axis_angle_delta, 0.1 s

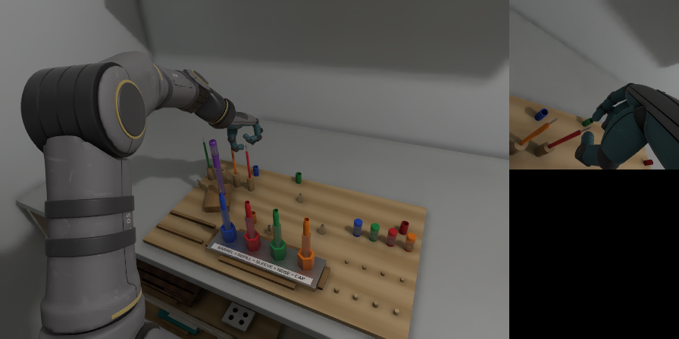R 578 130 943, 5 -3 -100, 86 -50 6, 9, tips 14 24 91, 15 55 92, 5 36 62. Base. Camera 23 -215 1354, 69 42 -59, 46 -89 -9

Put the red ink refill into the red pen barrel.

position: 0.1 0.0 -2.1; rotation: 0.51 -0.67 -0.54 0.5; thumb: 0.0 0.0 0.0; index: 0.0 -0.1 0.0; middle: 0.0 0.0 0.0
base: 0.0 0.0 0.0
